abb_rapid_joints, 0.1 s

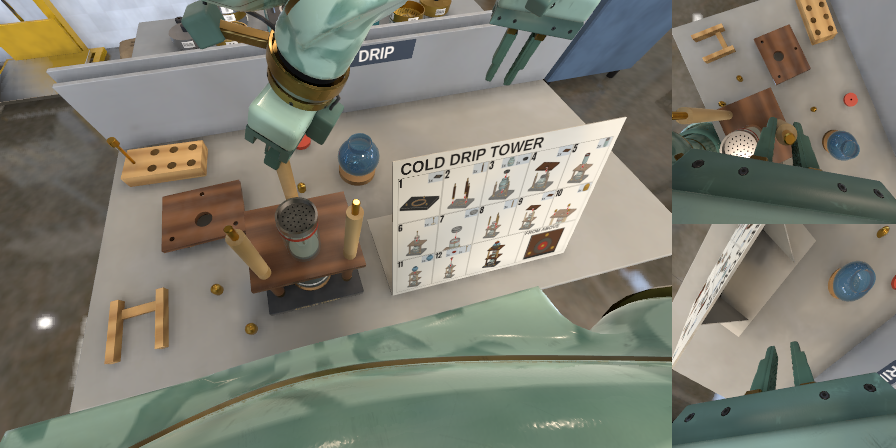R joints 121 64 -106 95 -118 113 -152, 501 -391 1021, 0 0 -100, 58 81 1, 19. L joints 127 0 -103 103 -115 115 -66, 408 -1 1032, 24 32 -91, 81 -59 1, 21. Torso joints 280. Base. Camera 152 -16 1295, 45 -11 -89, -24 -97 0
T_ROB_R: MoveAbsJ [121.3,63.9,-105.6,94.7,-117.6,113.2,-151.9], vmax, fine, tool0;
T_ROB_R: g_MoveTo 19.3;
T_ROB_L: MoveAbsJ [127.2,-0.2,-102.6,103.0,-115.1,114.8,-66.4], vmax, fine, tool0;
T_ROB_L: g_MoveTo 20.7;
Set_torso [279.5];
Set_base [0.0,0.0,0.0];

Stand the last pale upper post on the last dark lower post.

T_ROB_L: MoveAbsJ [126.7,-0.5,-102.7,103.0,-115.3,114.4,-65.9], vmax, fine, tool0;
T_ROB_L: g_MoveTo 0.0;
